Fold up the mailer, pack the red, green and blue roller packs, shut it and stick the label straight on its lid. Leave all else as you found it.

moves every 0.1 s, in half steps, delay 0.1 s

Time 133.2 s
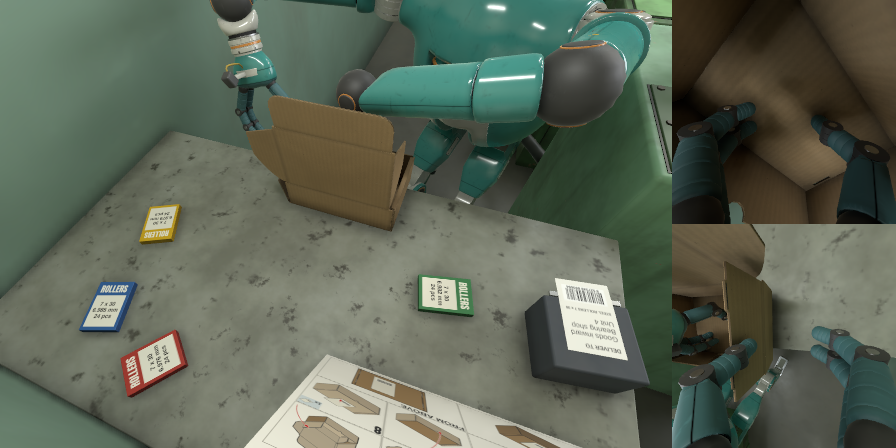C555 R460613393515592464409527532061t500460645i512539646m488539647e453575487 L507641373501600501408502461060t500539645i512461646m488461646e569560339

hold
R507498491502500500500 Lt500500501
R522492478508500503500 L502526500
R536492469508500505500t500498501
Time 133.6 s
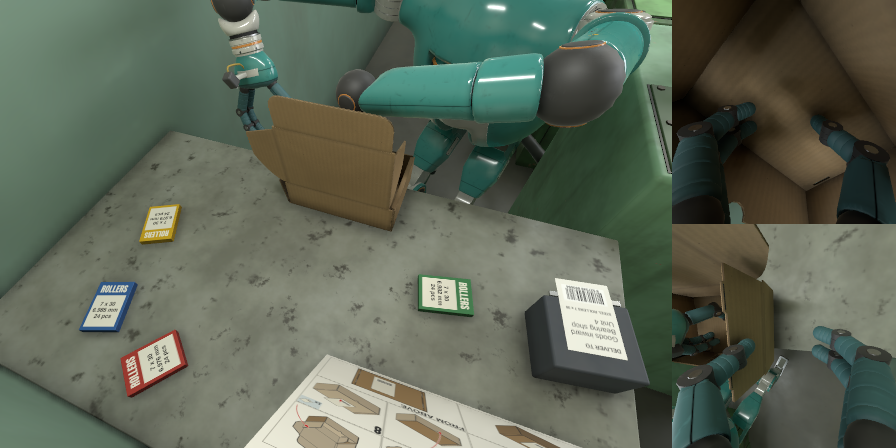C555 R461613392515593465409526532064t500459645i512540646m488540647e452575486 L507641373501600501408502461060t500539645i512461646m488461647e569560339

R542496470506500505500 Lt500501501
R542506478504500506500
R541514483 Lm500499500
R537522485t500497500e501500484 Lt500502500
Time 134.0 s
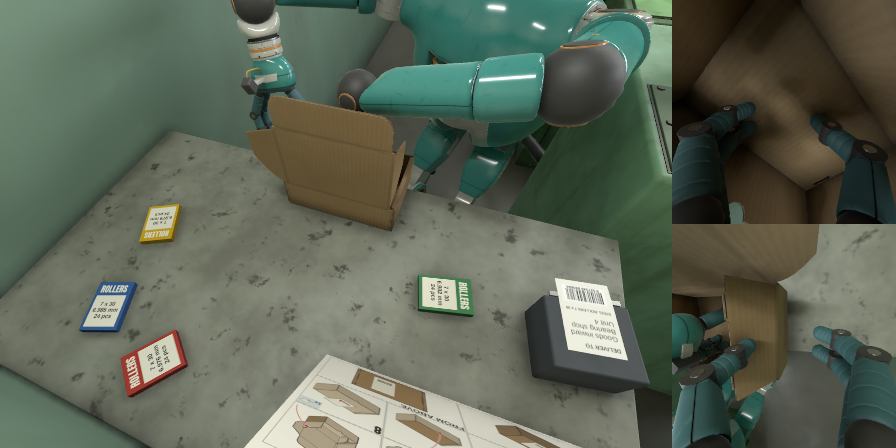C555 R470612387510595469408521533063t500460646i512540646m488540647e452574476 L507641373501600501408501461060t500538646i512461647m488461647e569560339

R531530485500500500500
R527534488t500496500 Lt500503500m500499501
R523540490502500502500 Li500499501
R515542491502502504500
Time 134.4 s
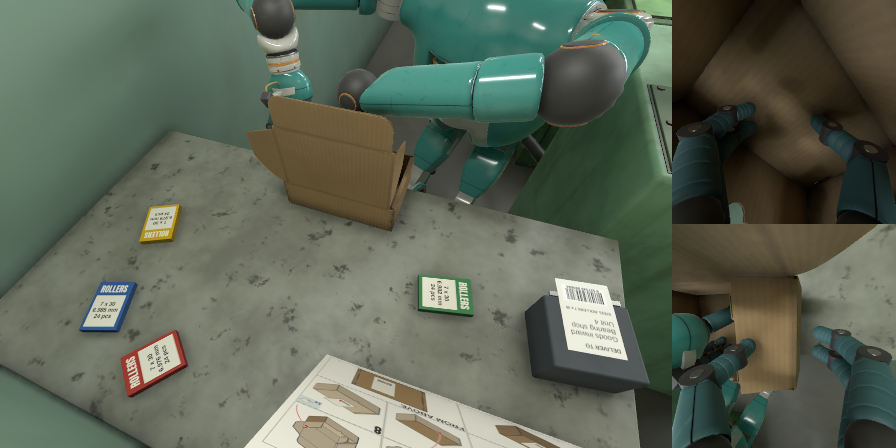C555 R477618384510595470408520533064t500459646i512540646m488540647e452576473 L507641373501600500408501461060t500539645i512461646m488461646e569560339

R509542493502502506500 Lt500503501
R504540498503500508500t500502500i500498500m500498500 Li500499502
R502534498503500510500t500512498i500492499m500491499 Lt500504501
R498528500503502510500t500520496i500485498m500485498
